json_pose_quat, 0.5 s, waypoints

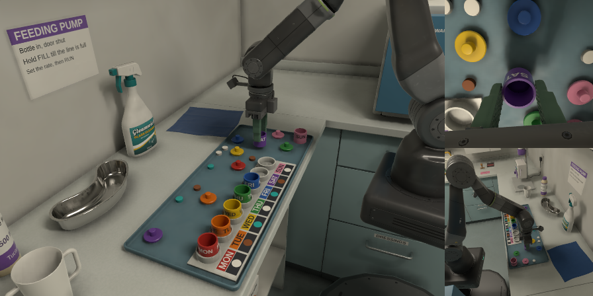R 483 71 931, 0 0 -100, 15 -99 0, 37. Camera 72 831 1371, 51 -71 -49, -83 -56 -5
{"arm": {"position": [0.483, 0.071, 0.931], "rotation": [0.001, -0.997, -0.076, 0.000], "gripper": 0.037}}

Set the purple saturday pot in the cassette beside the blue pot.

{"arm": {"position": [0.441, 0.147, 0.970], "gripper": 0.035}}
